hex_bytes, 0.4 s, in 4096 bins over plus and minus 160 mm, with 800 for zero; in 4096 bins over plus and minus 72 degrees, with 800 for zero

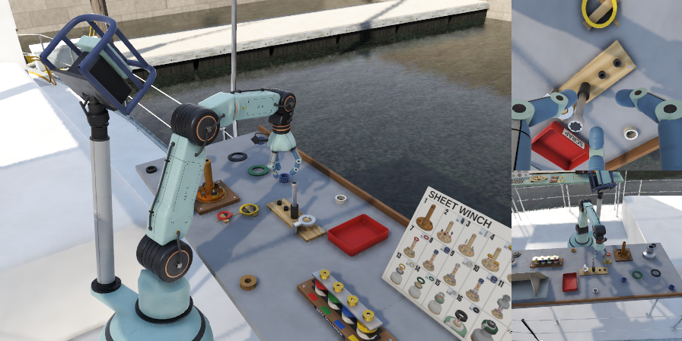R 53 759 1356, 0 100 -1, 64 1 77, 50, tips 0 -33 146, 28 16 146, -29 16 147. Base. Camera 941, -2 49 87, 100 5 0

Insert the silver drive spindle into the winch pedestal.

5967A48247E881A803A5E800800800800800800800800800800800800
